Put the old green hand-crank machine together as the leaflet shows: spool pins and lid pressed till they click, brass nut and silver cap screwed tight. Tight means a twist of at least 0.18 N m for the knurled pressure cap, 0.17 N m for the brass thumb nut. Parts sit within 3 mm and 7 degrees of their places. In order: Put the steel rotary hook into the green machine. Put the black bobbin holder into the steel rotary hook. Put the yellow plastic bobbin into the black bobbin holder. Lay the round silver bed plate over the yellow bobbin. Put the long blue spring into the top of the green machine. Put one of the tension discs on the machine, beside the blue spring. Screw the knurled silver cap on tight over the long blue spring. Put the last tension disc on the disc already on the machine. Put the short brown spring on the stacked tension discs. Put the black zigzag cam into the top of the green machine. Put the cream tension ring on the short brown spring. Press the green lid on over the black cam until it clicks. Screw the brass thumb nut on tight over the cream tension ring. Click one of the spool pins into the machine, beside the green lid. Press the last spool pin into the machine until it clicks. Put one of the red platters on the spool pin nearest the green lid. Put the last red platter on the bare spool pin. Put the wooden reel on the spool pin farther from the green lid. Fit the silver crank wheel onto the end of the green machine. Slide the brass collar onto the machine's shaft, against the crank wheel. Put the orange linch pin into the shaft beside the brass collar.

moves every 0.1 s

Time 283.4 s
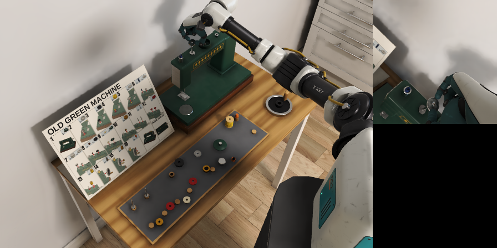C553 R505731518500600500418500557012t518528607i517565608m506545564r490542556l478542551e577698445

hold
R501499499498500502500
R501501500495500504500
R501503500491500507500
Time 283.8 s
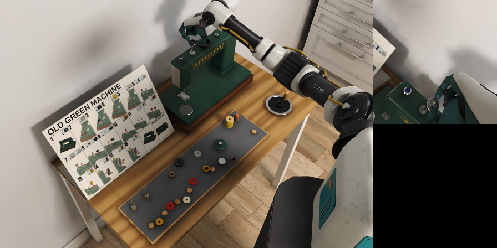C553 R505731518498600497418500557012t518528607i517565608m506545564r490542556l478542551e577697445

R502506500489500508500
R502507500490500507500
R501507499492500505500
R501509498
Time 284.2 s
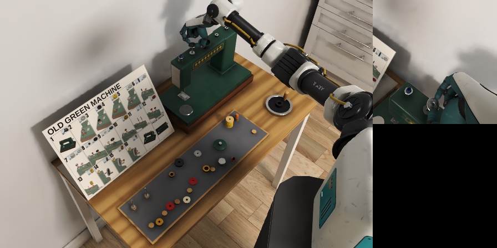C553 R505735518488598482418500557012t518528607i517565608m506545564r490542556l478542551e575695446

R501512498
R501515498
R500515498
R500511498
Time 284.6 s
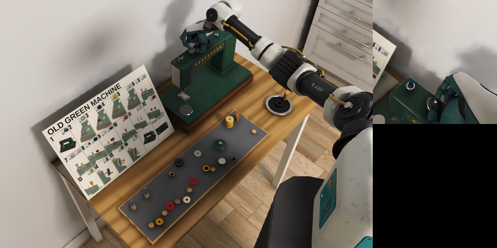C553 R505741518488598482418500557012t518528607i518564608m506545564r490542556l478542551e573696445

R500505497
hold
Rt500503498
R501498498t500502498i501496498m500500501r500500501l501499501
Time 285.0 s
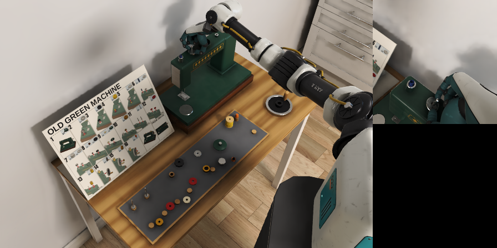C553 R505743518488598482418500557012t518528607i518564608m506545564r490542557l478542551e573696445

Rt500503498
hold
Rt500501499i500498499
R500497497t500500501i499500500m500500499r500500499l500501499
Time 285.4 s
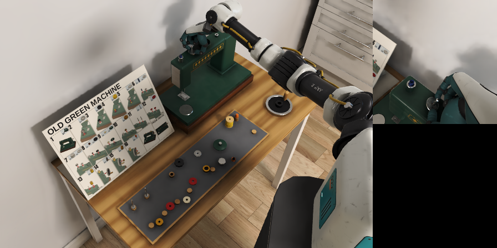C553 R505743518488598482418500557012t518527607i518564608m506545564r490542557l479541552e573696445

Rt500498500i500502500
R501497498t500495501i500505500
R502494498t499493500i499507500m500499503r500499502l500499501
R502486498t499496499m500499506r500500504
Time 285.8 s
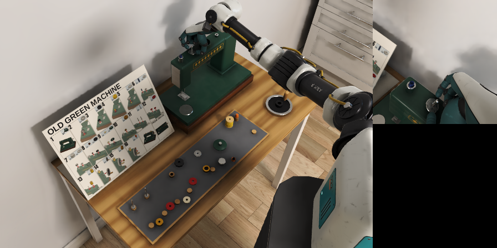C553 R505741518488598482418500557021t517521608i517570608m506544565r490541558l478541552e573696445

R501477498m500499507r500499503l501497504
R501471498t500501499m500500506r500499506l501499505
R502469498m500500504
R502473497m500500503r500500504l500500503
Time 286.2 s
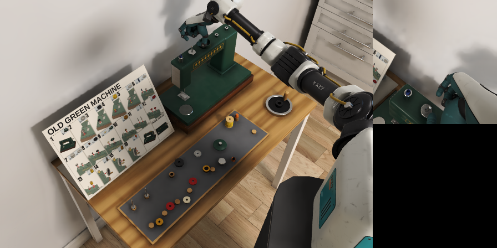C553 R505733518488598482418500557021t517522606i517572608m506543572r490540564l479540557e575694446

R501480497r500500502
Rl500500502
Rr500500501
hold
R501498498
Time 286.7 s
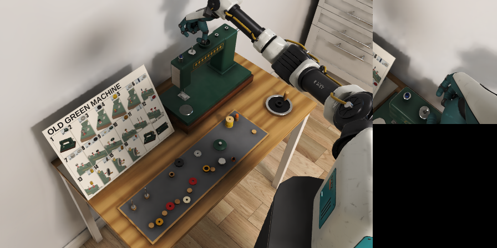C553 R505728518488598482418500557021t517522606i517572608m506543574r490540566l478539559e575692447

hold
Rt500498504i500504505m500500504
Rt501490513i501514514m499504522
Rt501478517i503525516m499525542
Rt500471512i504524510m500549543
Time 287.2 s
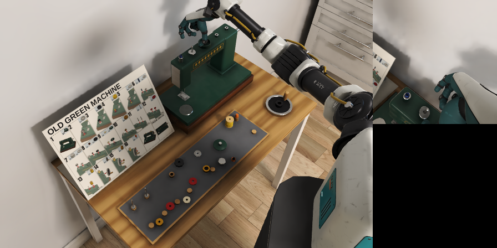C553 R505728518488598482418500557055t518505623i518594625m505556609r490540566l478539559e575692447

Rt500477504i506517502m501556526
Rt497488499i505508499m501535507
Rm501518500
hold
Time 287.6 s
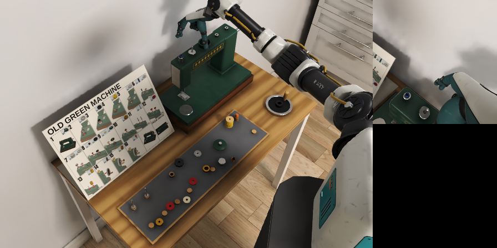C553 R505728518488598482418500557096t515488623i524606624m506604625r490540566l478539559e575692447

Rt499506501i500495501m500492500
R502495497t500511501i500488501m500488500
R503491494t500514501i500487501m500488500
R508488485501498500500t500512500i500489500m500488500
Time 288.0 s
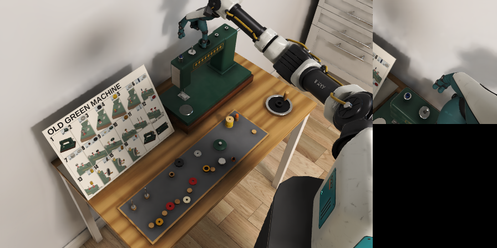C553 R505726517488598482418500557076t515501625i524593626m506592625r490540566l478539559e577692447

R512488476501496500500t500511500i500489500m500488500
R514495470502494500500t500512500i500489500m500488500
R513502469502494500500t500512500i500489500m500488500
R512508469501494500500t500511500i500489500m500490500
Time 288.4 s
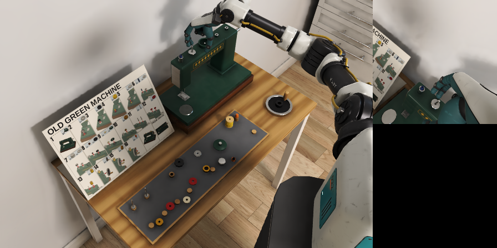C553 R510726506490598485414499551047t515515625i524579626m506576625r490540566l478539559e596689450

R510519467501492500500t500508500i500495500m500495500
R508533466502491500500t500502500i500495500m500497500
R506545466503490499500t500499500i500498500m500499500
R505549468503490499500t500506499i500494499m500496499r500500499l500500499
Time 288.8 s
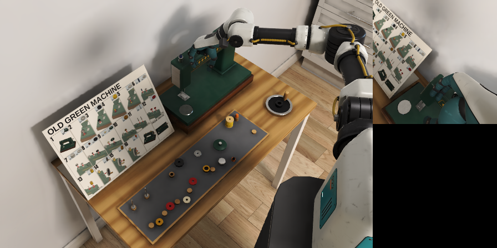C553 R513740493493599487408498539038t515520625i524573626m506572625r490540566l478539559e608678452

R504551469502490499500t500502500i500499500m500499500r499500500l501500500
R505550470503490499500r500500501
R504550469503490500500r500500501
R505550468503490499500m500501500
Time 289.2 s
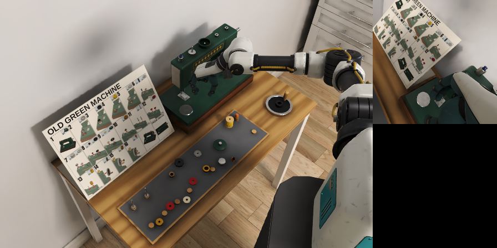C553 R514761481495599489403498526034t515522625i524572626m506571625r490540566l479539559e611694446

R507546466503490499500
R509539462504490499500
R514530456504490499500
R518522451503490499500
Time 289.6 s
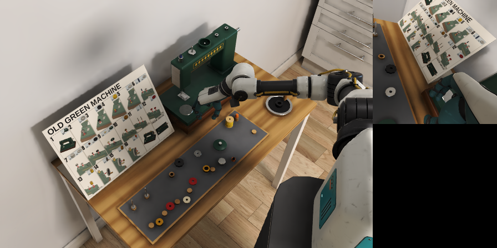C553 R519777466498600494401499512035t515522625i524572626m506572625r490540566l479539559e614707438

R521517447503490499500
R521515446503490500500
R520515447503490500500
R519516449502491499500
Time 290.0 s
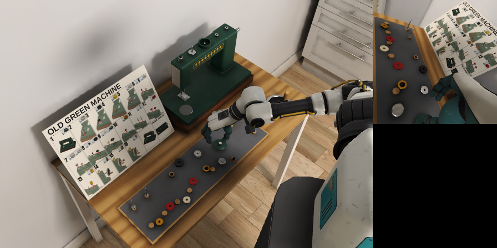C553 R527784445499600498400499498035t515522625i524572626m506572625r490540566l479539559e625710431

R516518458502492499500
R511519470501494499500
R506516484
R501512493
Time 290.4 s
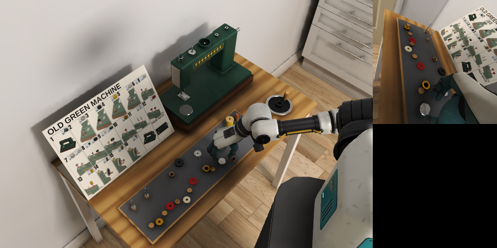C553 R532791434500600500400500492035t515522625i524572626m506572625r490540566l479539559e630718420

R499507498
R499502499500500500500
hold
hold
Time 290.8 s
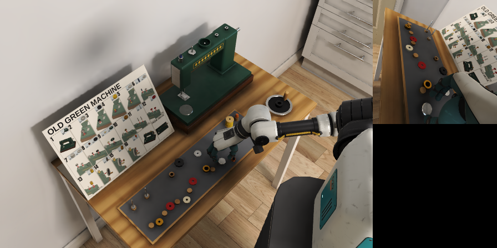C553 R531792434500600500400500491035t515522625i524572626m506572625r490540566l479539559e629720419

hold
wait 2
R498500501
hold
R498500500
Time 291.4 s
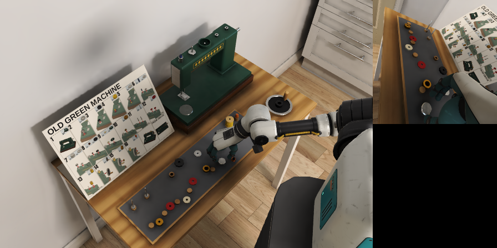C553 R531792435500600500400500491035t515522625i524572626m506572625r490540566l479539559e629720419

hold
hold
R500502499
R500506499
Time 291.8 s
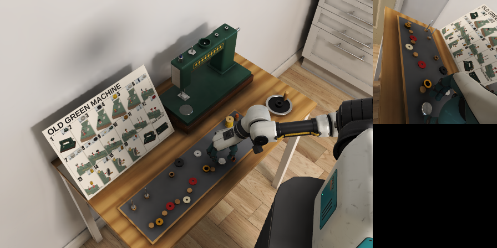C553 R531793434500600500400500491035t515522625i524572626m506572625r490540566l479539559e629720418

R500510499
R500512499
R500511499
R500508499
